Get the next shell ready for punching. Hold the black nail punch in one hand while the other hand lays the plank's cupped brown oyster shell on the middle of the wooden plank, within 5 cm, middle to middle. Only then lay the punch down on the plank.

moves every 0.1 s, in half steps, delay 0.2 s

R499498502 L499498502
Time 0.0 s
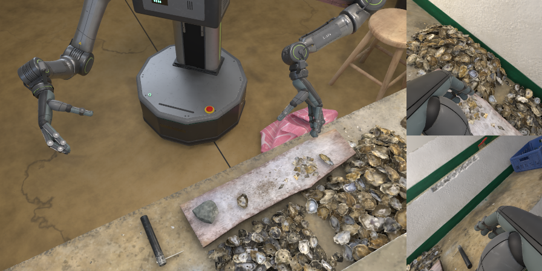C555 R394711403586541470464509407114t518487647i525624648m505625649r485625645l467623622e362739514 L576734424458558430409468528114t518513647i525376648m505376649r485375645l467377622e638678519

hold
Li501500500r500512501l500503502
Li502500500m501500500r500549492l502526508
Li503500500m502500500r502570465l507563495
R499498502 Lm503500500r503560437l509572462
Lm502500500r503529448l505545444
Ll502513455
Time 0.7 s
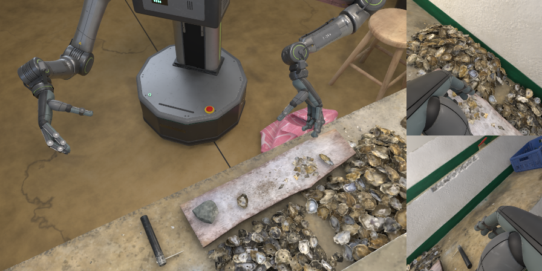C555 R394711403586541470464509407114t518487647i525624648m505625649r485625645l467623622e362739514 L576734424458558430409468528114t518513647i527376649m506376649r485424635l469408630e638678519

Ll500500484
Lr500499495l501500494
Lr500500497
Ri501500500r500488501l500497501 Lr500500497l501500498
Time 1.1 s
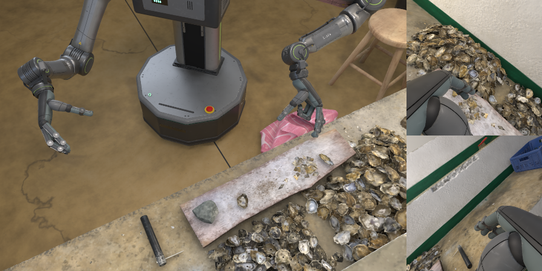C555 R394711403586541470464509407114t518487647i525624648m505625649r485625645l467623622e362739514 L576734424458558430409468528114t518513647i528376648m508376649r488453583l474454574e638678519

Ri502500500m502500500r500451492l502474508 Lr500499498l500500499
Ri503500500r502430465l507437495
Rm502500500r503440437l509428462 Lr500499499
Rr503472444l505455445
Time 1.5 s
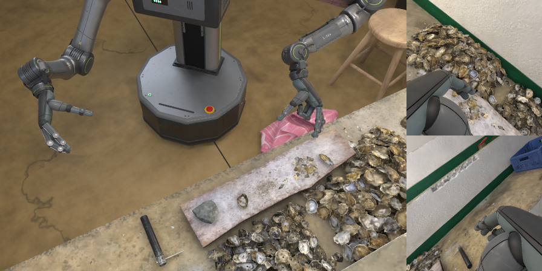C555 R394711403586541470464509407114t518487647i526624649m505625649r485618645l467620624e362739514 L576734424458558430409468528114t518513647i528376648m508376649r488453580l475454572e638678519

Rm501500500l502487455
Rl500502484
Ri500499500r500500498l501500494 Li500501500
R502496496499500502500t500503501i500494501m500496500 L500498494499502497500t500496501i500506501m500504500
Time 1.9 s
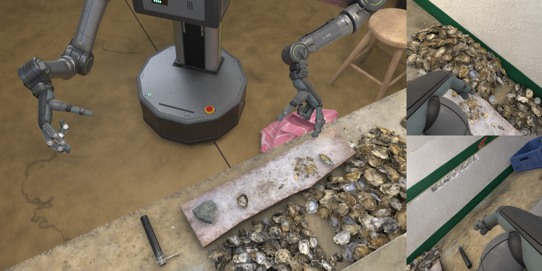C555 R394711403586541470464509407114t518487647i528624648m507625649r488548583l474545582e362739514 L576734424458558430409468528114t518513647i528376648m508376649r488452579l475454571e638678519

R506492485496498505500t500507501i500491501m500493500 L501502483499506491500t500493501i500509501m500507500
R516486467494496510500t500510501i500489500m500490500 L499506461499516482500t500490501i500511500m500510500
R528480447491492516500t500511500i500489500m500489500 L495512438499524471500t500490500i500511500m500511500
R543472431489488521500t500511500i500490500m500489500 L486514419498534462500t500490500i500510500m500511500
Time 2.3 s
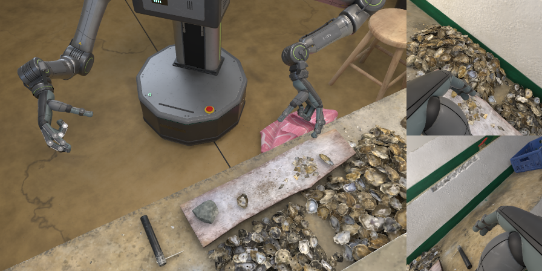C555 R395711403586542470464508407111t518490648i528618649m507621649r488548579l475546572e363738513 L576734423458559431409470529110t518509648i528382649m508379649r488452579l475454571e638679519

R555466419487486527500t500511500i500490500m500489500 L473512407496540457500t500490500i500510500m500511500
R565460414484484533500t500511500i500489500m500489500 L462506402495544455500t500489500i500511500m500511500
R576456415485484537500t500511500i500489500m500489500 L450498400496544453500t500489500i500511500m500511500
R588454417484480539500t500510500i500489500m500489500 L438492399495546450500t500489500i500511500m500511500
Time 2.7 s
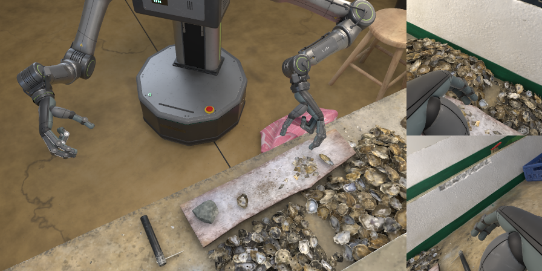C555 R401707391582550473470498405084t518504648i528604649m507607649r488548579l475546572e369732500 L574738410459567438412489546084t518496648i528396649m508393649r488452579l475454571e633696516

R599452422484478539500t500510500i500495500m500489500 L425484398493548449500t500490500i500505500m500511500
R602452430486478540500t500510500i500495500m500495500 L418478399491550449500t500490500i500505500m500505500
R594456444487480538500t500502500i500496500m500495500 L411470401489548448500t500498500i500504500m500505500
R581462460489482532500t500503500m500497500 L406464403487548447500t500497500m500503500
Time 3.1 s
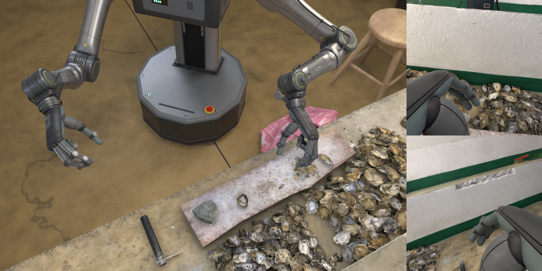C555 R416701376572565478485484403057t518517648i528591649m507593649r488548579l475546572e381719484 L565738392464578448429514569057t518483648i528409649m507407649r488452579l475454571e620715503

R558474474491486522500t500503499l500500499 L398460406487548447500t500499500i500501500m500502500
R538482487494492515500t500499500 L393460408488546445500t500490499i500504499m500504499r500500498l500499498
R518490494t500501500 L388462411486546445500t500499500i501500500m500501500r500501500l501500500
L382468413486546445500t499500500r500500501
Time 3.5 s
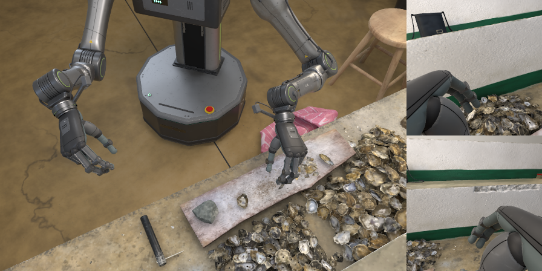C555 R431695367560577481501476403047t518522648i528588649m507588649r488548579l475546571e392707473 L549733374476585452462537585048t518478648i528412649m507412649r488452579l475454571e602728486

L376476417488546445500t500503500i500498500r500500501l500500501
L368488422492544447500m500499500
L360504430493544448500
L356518441496544451500
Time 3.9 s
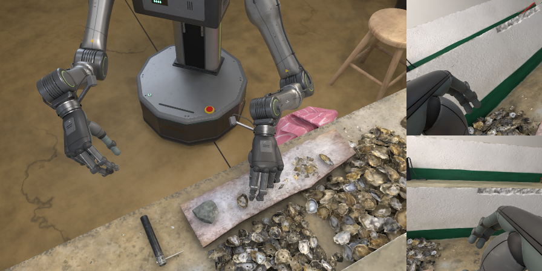C555 R433694366558579481503474403047t518523648i528587649m507588649r488548579l474546571e394706472 L532729360490587452497548587045t518476648i529413649m507413649r488452579l475454571e579735469

L355532453499544454500
L354542466502544458500
L353552479503542460500
L353556489504542465500
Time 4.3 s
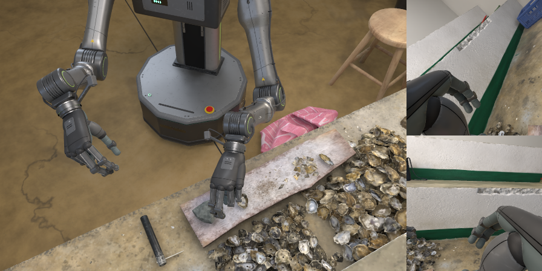C555 R433694366558579481503474403047t518523648i528587649m507588649r488548579l474546571e394706472 L505731346506587450540544581046t518476648i528412649m507412649r488452579l474453571e552737457

L354560503505542467500
L357562512506542470500
L358562524505540472500
L365560529504540474500
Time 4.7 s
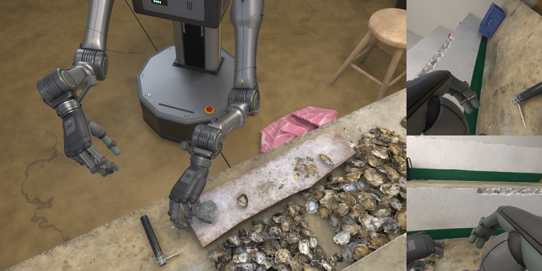C555 R433694366558579481503474403047t518523648i528587649m507588649r488548579l474546571e394706472 L480742343513586450568529568046t518476648i528412649m507412649r488452579l474453571e529736454

L376554533503536477500
L396542533503532482500
L423530529503524488500
L451516519503516493500
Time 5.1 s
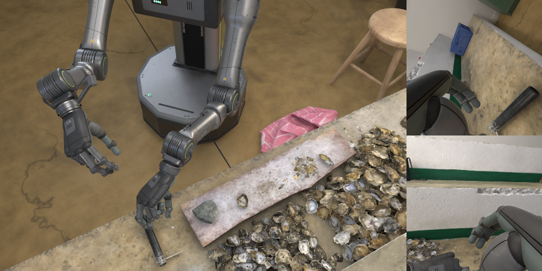C555 R433694366558579481503474403047t518523648i528587649m507588649r488548579l474546571e394706472 L456753347516585449586513550046t518476648i528412649m507412649r488452579l474453571e511734455

L476508512
hold
hold
hold
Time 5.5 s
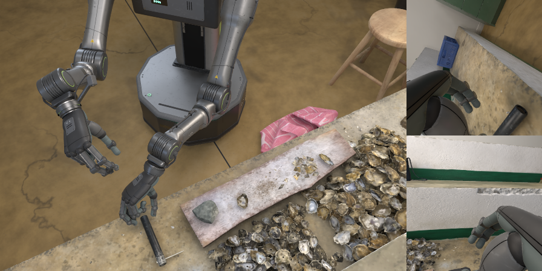C555 R433694366558579481503474403047t518523648i528587649m507588649r488548579l474546571e394706472 L445757351516585449592507540046t518476648i528412649m507412649r488452579l474453571e503732456

hold
hold
hold
R500496504 L501496503
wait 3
L503504497
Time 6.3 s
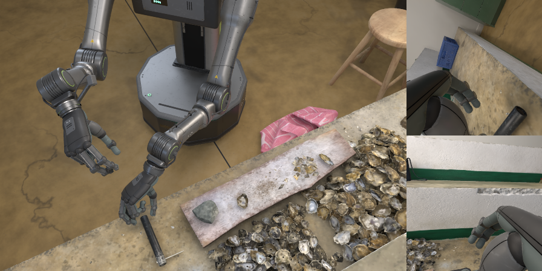C555 R433694366558579481503474403047t518523648i528587649m507588649r488548579l474546571e394706472 L445757351515585449592507539046t518476648i528412649m507412649r488452579l474453571e503733456

L506514490
L514532477
L519546469498498499500
L524560462
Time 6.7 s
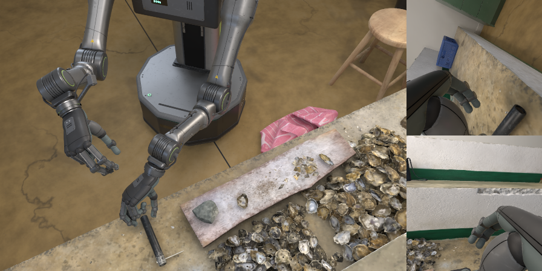C555 R433694366558579481503474403047t518523648i528587649m507588649r488548579l474546571e394706472 L445759350515585449592507540046t518476648i528412649m507412649r488452579l474453571e504732455

L521564463
L519562469
L514554477499498502500
L509542489
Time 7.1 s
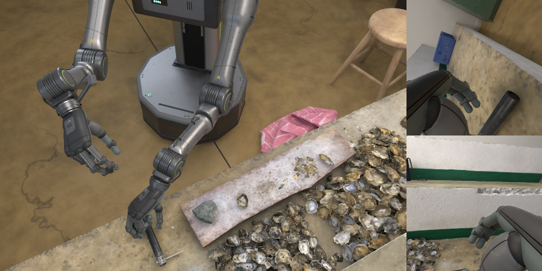C555 R433694366558579481503474403047t518523648i528587649m507588649r488548579l474546571e394706472 L449770343516585449591507540046t518476648i528412649m507412649r488452579l474453571e506730453

L502530494
L500518500
L499510502
L499504502
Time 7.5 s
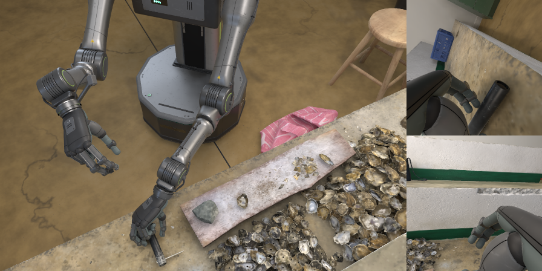C555 R433694366558579481503474403047t518523648i528587649m507588649r488548579l474546571e394706472 L451778341516585449591507541046t518476648i528412649m507412649r488452579l474453571e506729451

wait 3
L501498503
L501496503t500498500i500501500m500501500
Lt500495500i500504500m500505500
hold
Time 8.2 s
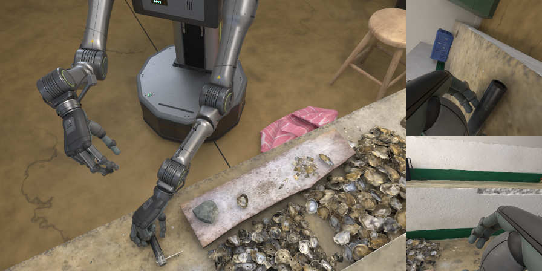C555 R433694366558579481503474403047t518523648i528587649m507588649r488548579l474546571e394706472 L451779341516585449591508541046t518476648i528412649m507412649r488452579l474453571e506728451

Lt500496500m500505500
Lt500497500i500504500m500505500
Lt500497500m500505500
Lt500497500i500504500m500505500
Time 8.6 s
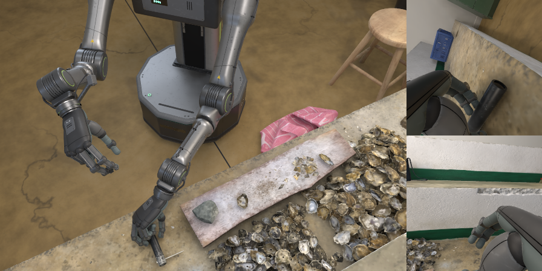C555 R433694366558579481503474403047t518523648i528587649m507588649r488548579l474546571e394706472 L451779341516585449591508541036t518471648i528416649m507418649r488452579l474453571e506729451

Lt500496500i500504500m500505500
Li500504500m500505500
Lt500496500i500504500m500505500
Lt500496500i500505500m500505500
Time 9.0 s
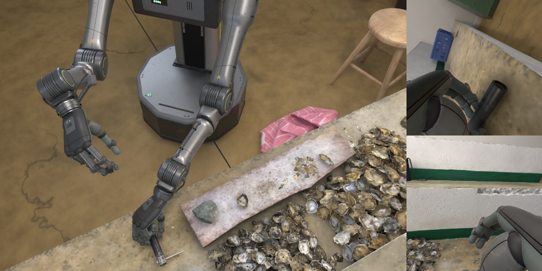C555 R433694366558579481503474403047t518523648i528587649m507588649r488548579l474546571e394706472 L451779341516585449591508541029t518468648i528419649m507423649r488452579l474453571e506729451

Lt500501500i500505500m500499500
Li500505500m500499499
Li500505500
Li500506500
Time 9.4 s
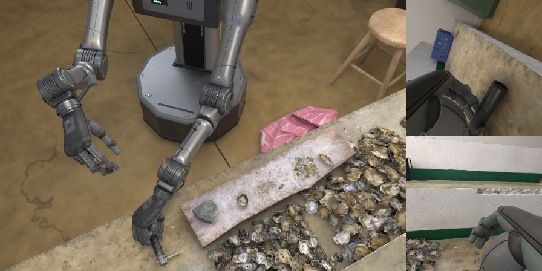C555 R433694366558579481503474403047t518523648i528587649m507588649r488548579l474546571e394706472 L450779341516585449591508541024t518467648i528424649m508426650r488452579l474453571e506729451

Lt500490498i499505498m500505499r500500499l501500499
L502500501t501480495i499509497m500509497r500500496l501500497
Lt502472491i498513495m499512495
Lr500500496l501500497
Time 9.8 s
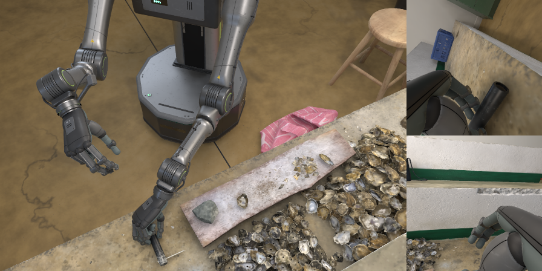C555 R433694366558579481503474403047t518523648i528587649m507588649r488548579l474546571e394706472 L450778341516585449591508541021t518466648i528426650m508427648r488452578l475453570e506729451

R509502499 L501494503i498515495m499512495r500500497l501499497
R519506497 L501486503r500500497
R532514491 L501464503t503478493i498513495m500511496r500500497l500499497
R536516491 L502442505t502482495i498510497m500508497r500499497l500500497
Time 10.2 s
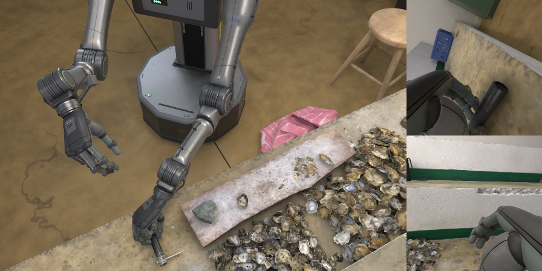C555 R433694366558579481503474403047t518523648i528587649m507588649r488548579l474546571e394706472 L451778341516585449591508541019t518464648i528426649m507428648r488452574l475453567e506728451

R536516491 L504422510501496507500r500499497l500500497
R529512492 L507414514507490514500t502480494m499509496r500499497l500499497
R517506496 L511412515511480526500t502478493i498512496m499510496r500499497
L513418516516472535500t503475491i498514495m499511495
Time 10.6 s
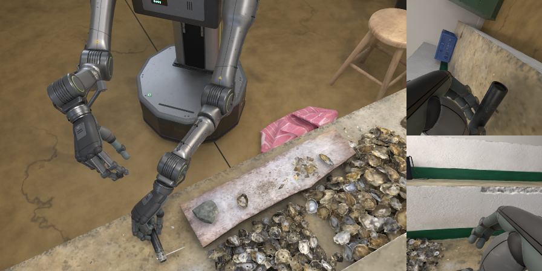C555 R440697364558579481503475403047t518523648i528587649m507588649r488548579l474546571e399706472 L451769342515585450590509542019t518465648i528426649m508428648r489452570l475452563e507729451

L516428519519468543500t503474491m499512495r499498499l500499499
L516432519522464546500r499498499
L518436520521464548500
L518438520521462548500
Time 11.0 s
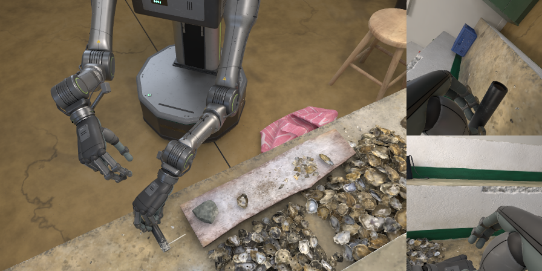C555 R441698364558579481503474403047t518523648i528587649m507588649r488548579l474546571e401706472 L453755345503592460578523558019t518464648i528427649m507428648r488450567l474451561e512731451

L517440522521464548500
L517438522521464548500
L519440523521464548500
L517440522521462548500
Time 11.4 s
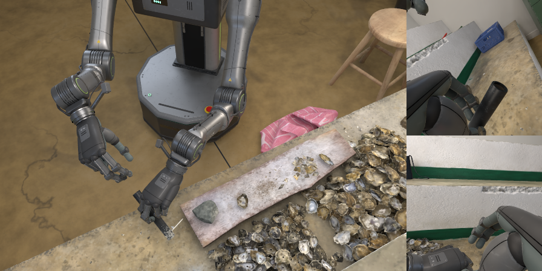C555 R442698364558579481503474403047t518523648i528587649m507588649r488548579l474546571e401706472 L455744349482594471554534577019t518464648i528427649m507428648r488449567l474450560e518733452

L517440522521462548500
L517442522521464548500
L515448521521466543500
L511452520517470537500
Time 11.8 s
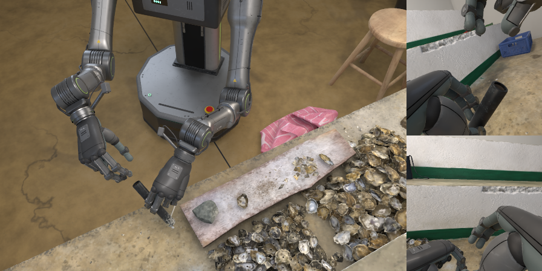C555 R441698364558579481503474403047t518523648i528587649m507588649r488548579l474546571e401706472 L457734353460589477523534591019t518464648i528427649m507428648r488449567l474450560e523735454

L508464516512478529500
L506476511509486519500
L504486506504492510500
hold
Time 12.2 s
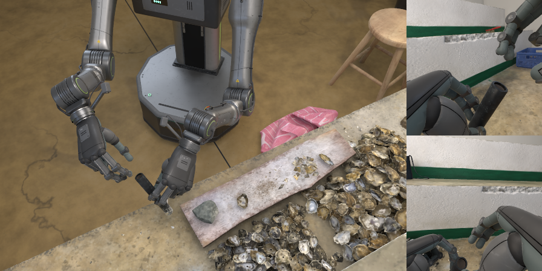C555 R441698364558579481503474403047t518523648i528587649m507588649r488548579l474546571e401706472 L459726356445580477500527596019t518464648i528427649m507428648r488449567l474450560e527737455

hold
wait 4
L497498503
hold
hold
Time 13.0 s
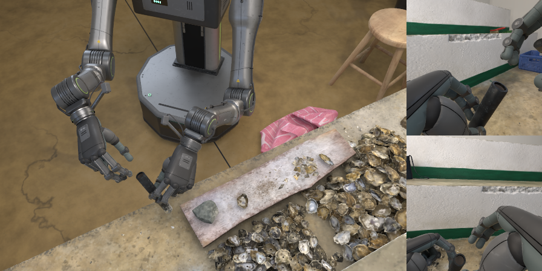C555 R442698364558579481503474403047t518523648i528587649m507588649r488548579l474546571e401706472 L459725357443579477497526596019t518464648i528427649m507428648r488449567l474450560e527737455

hold
R504506500
R512514498 L499496502
R519528495
R526538494
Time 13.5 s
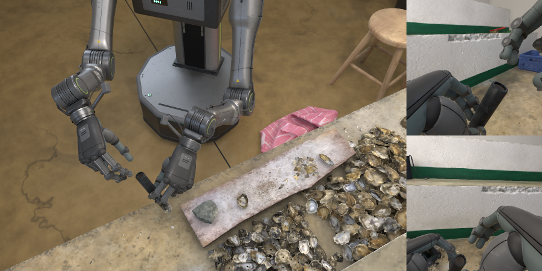C555 R442698363558579481503474403047t518523648i528587649m507588649r488548579l474546571e401706472 L459725357443579477497526596019t518464648i528427649m507428648r488449567l474450560e527737456

R529544492
R532544491
R526536494
R521528496t500502500i500498500m500498500
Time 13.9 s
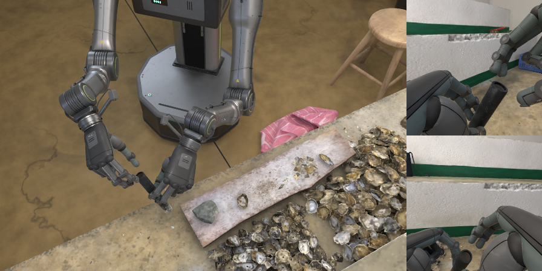C555 R446705362558579481503475403047t518523648i528587649m507588649r488548579l474546571e405708473 L459725357443579477497526596019t518464648i528427649m507428648r488449567l474450560e527737456

R513516499t500505500i500496500m500495500
R509510499t500507499i500496499m500497499r500500499
Rt500501500i500499500m500499500r500501500
Rt500499500i500499500m501500500
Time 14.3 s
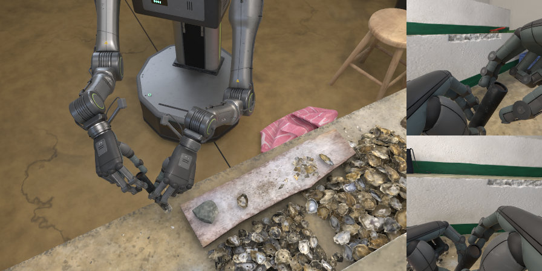C555 R450711361558579481503474403043t518525648i528586649m507586649r488548579l474546571e408709474 L459725357443579477497526596019t518464648i528427649m507428648r488449567l474450560e527737456

Rt500508498i500496499m500495499r500500499l501500499
Rt500501500i500499500m500499500r500499500l501500500
Rt500503500i500497500m500497500
Rt500500501i500498501m500497501r500500501l500500501
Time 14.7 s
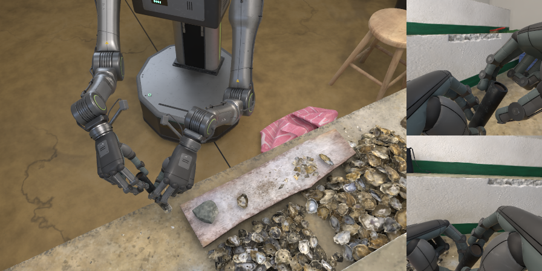C555 R451712360558579481503474403037t518528648i528583649m508583649r488548579l475546571e408709474 L459725357443579477497526596019t518464648i528427649m507428648r488449567l474450560e527737456

Rt500502500i500496500
Rt500503500i500495500m500495500
Rt500503500i500495500m500495500
Rt500503500i500495500m500495500
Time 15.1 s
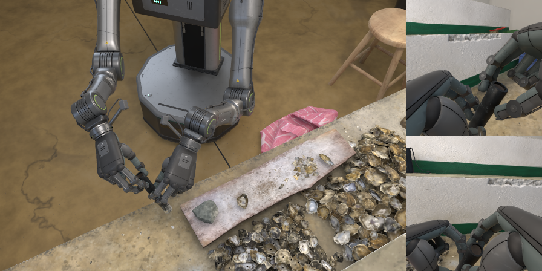C555 R451712360558579481503474403030t518532648i528579649m508579649r488548579l475546571e408709474 L459725357443579477497526596019t518464648i528427649m507428648r488449567l474450560e527737456

Rt500503500i500495500m500498500
Rt500503501i500495500m500501500
Rt500504499i500498499m500497499r500500499
Rt501514496i499494497m499492497r500500497l501501497
